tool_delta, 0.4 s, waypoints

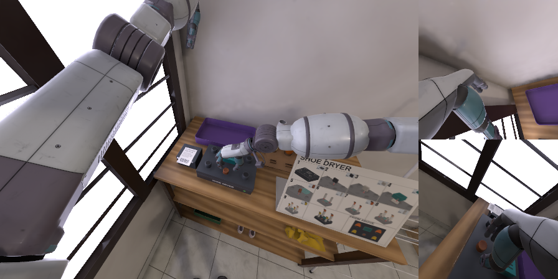R 97 593 386, 0 100 0, -93 0 36, 46, tips 22 25 153, 34 91 155, 9 91 154. L -90 163 789, -21 94 -27, 9 -26 -96, 119, tips 21 14 152, 30 -130 154, 6 -130 154. Base. Camera 712, 0 72 69, 100 0 0

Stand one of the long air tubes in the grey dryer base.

R406399459500501507514t500493500i500507500m500507500 L501500501t500500500 B500500500
